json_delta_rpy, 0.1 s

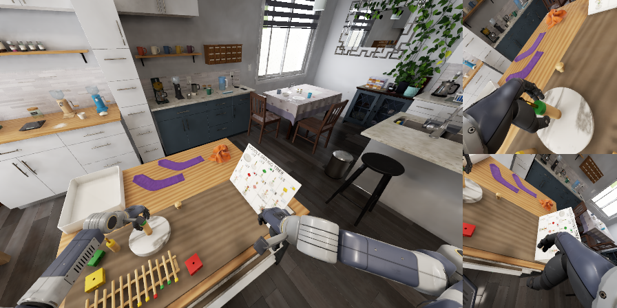R 364 -121 1191, 0 0 -100, 97 26 0, 70, tips 15 5 125, 24 90 126, 6 89 125, -10 40 66, -22 39 60. L 498 412 1013, 0 0 -100, -100 -3 0, 38, tips 15 -21 125, 24 -73 126, 6 -73 126, -10 -40 65, -22 -40 57. Base. Head 0 37. Camera 120 1 1706, 79 0 -61, 0 -100 0

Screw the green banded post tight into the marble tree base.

{"left": {"position": {"x": 0.1, "y": 0.2, "z": 0.6}, "rotation": {"roll": 0.1, "pitch": -0.1, "yaw": 9.9}, "little": {"little_x": 0.4, "little_y": 0.0, "little_z": 1.0}}}
